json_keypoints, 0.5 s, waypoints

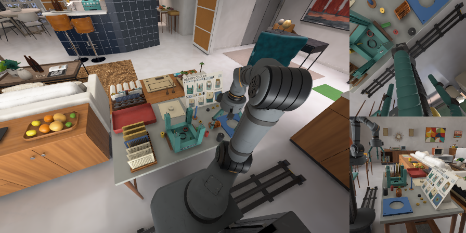R 326 -276 320, 0 0 -100, 0 -100 0, 128. Base. Camera 13 139 877, 62 -25 -74, -37 -93 0
{"arm": {"points": [326.4, -276.0, 439.7, 326.4, -202.0, 319.7, 326.4, -350.0, 319.7]}, "base": [0.0, 0.0, 0.000]}

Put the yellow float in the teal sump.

{"arm": {"points": [326.3, -276.0, 422.8, 326.3, -202.0, 302.8, 326.3, -350.0, 302.8]}}
